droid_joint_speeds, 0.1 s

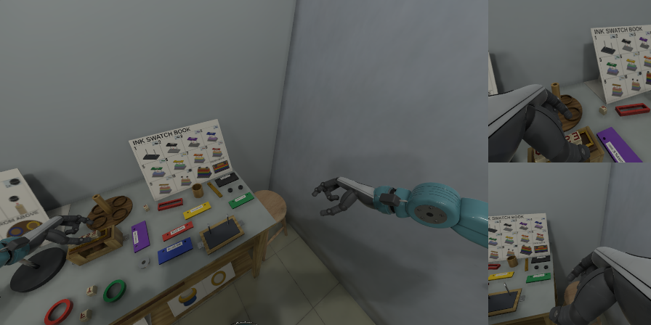R joints 14 80 -28 126 73 -29 55, 409 -235 248, 0 67 -74, 100 0 0, 33, tips 15 14 124, 15 80 126, 6 43 74. L joints -36 69 16 90 112 -21 3, 400 516 126, 29 -54 -79, -88 -48 0, 34, tips 15 -13 124, 15 -80 125, 6 -44 74. Torso joints 408. Base. Camera 122 -2 653, 76 -2 -65, -2 -100 0

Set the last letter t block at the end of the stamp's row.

[0.00, 0.00, 0.00, -0.01, 0.02, 0.00, -0.02, 0.65, 0.000, 0.000, 0.000, 0.000, 0.000, 0.000, 0.000, 0.000, 0.000, 0.47, -0.22, 0.06, -0.36, 0.29, -0.98, -0.94, 0.64, 0.000, 0.000, 0.000, 0.000, 0.000, 0.000, 0.000, 0.000, 0.000, 0.000, 0.000, 0.000, 0.00]
